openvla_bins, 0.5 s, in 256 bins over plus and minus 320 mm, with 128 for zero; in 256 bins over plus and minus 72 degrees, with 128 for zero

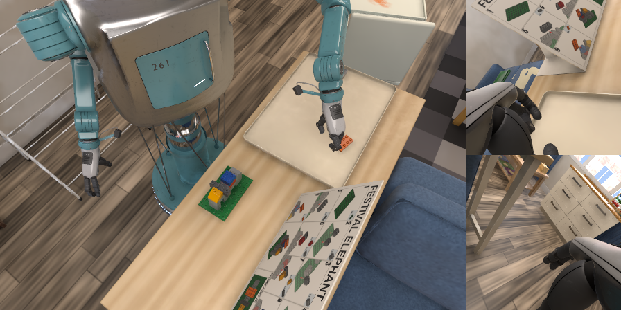R -457 83 1088, 3 51 86, -17 85 -50, 96, tips 15 -12 123, 21 106 124, 4 106 125. L 287 -45 953, 3 51 86, -34 -80 49, 26, tips 17 -18 106, 17 -75 108, 6 -44 75. Base. Camera 1658, -3 -51 -86

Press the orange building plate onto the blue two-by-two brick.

128 128 128 128 128 128 255 128 128 128 128 128 128 128 128 128 157 124 144 127 112 101 71 128 128 128 128 128 128 128 128 128 128 128 128
